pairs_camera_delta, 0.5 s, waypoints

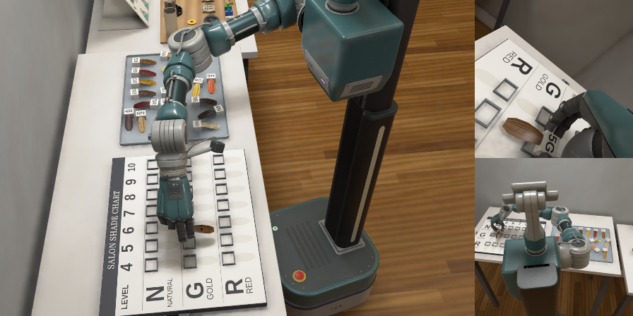R -118 159 1224, 1 67 74, 11 73 -67, 23, tips 15 28 124, 24 66 125, 7 67 125, -10 42 56, -22 42 51. Base. Camera 1070, 0 -69 -73

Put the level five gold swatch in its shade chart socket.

position x=+3 y=+14 z=+5 rotation rx=-0.3 ry=+0.5 rz=+0.4 grip=-14 thumb thumb_x=+1 thumb_y=+13 thumb_z=-3 index index_x=-1 index_y=-7 index_z=-2 middle middle_x=+0 middle_y=-6 middle_z=-2 ring ring_x=+0 ring_y=+0 ring_z=+0 little little_x=+1 little_y=-1 little_z=+0 | base forward=+0 left=+0 turn_left=+0.0
